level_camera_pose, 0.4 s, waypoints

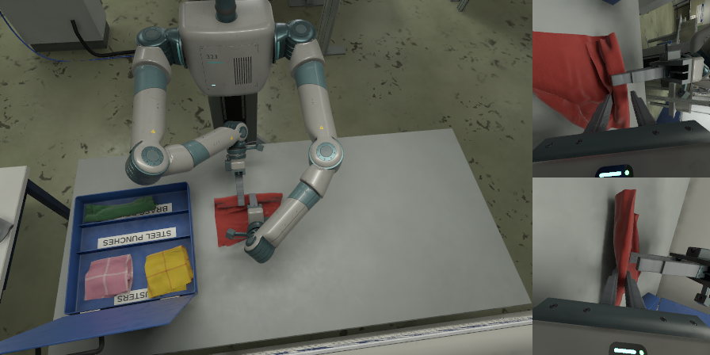R -52 1119 468, 9 69 -72, 8 -72 -69, 16. L -8 1096 453, -9 60 80, -7 -80 59, 44. Base. Camera 2045, 3 89 45, 100 -4 0
R487780367509569428508428431016 L498774363491560580493420559044 B500500500

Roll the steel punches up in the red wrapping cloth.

R487779367508577437509437423008 L511768362493579561491439578044
